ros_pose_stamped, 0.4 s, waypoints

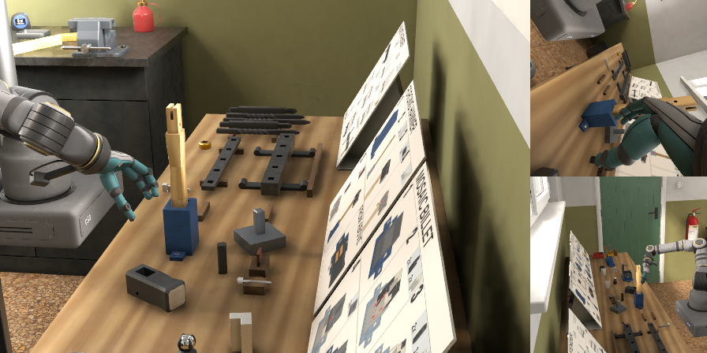R 353 -241 907, 46 3 -89, 15 98 11, 60, tips 13 3 105, 18 75 106, 3 75 106. Camera 727 -1342 1396, -14 92 -36, 99 14 -2
pose: {position: {x: 0.3525, y: -0.2408, z: 0.9068}, orientation: {x: 0.088, y: 0.968, z: 0.036, w: 0.233}}
gripper: {position: 0.0597}
thumb: {thumb_x: 0.0128, thumb_y: 0.0031, thumb_z: 0.1048}
index: {index_x: 0.0176, index_y: 0.0752, index_z: 0.1057}
middle: {middle_x: 0.0032, middle_y: 0.0755, middle_z: 0.1055}

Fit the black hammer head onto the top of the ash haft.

pose: {position: {x: 0.3822, y: -0.3072, z: 0.8868}, orientation: {x: 0.212, y: 0.974, z: 0.013, w: 0.078}}
gripper: {position: 0.0602}
thumb: {thumb_x: 0.0128, thumb_y: 0.0027, thumb_z: 0.1048}
index: {index_x: 0.0175, index_y: 0.0753, index_z: 0.1056}
middle: {middle_x: 0.0033, middle_y: 0.0758, middle_z: 0.1055}
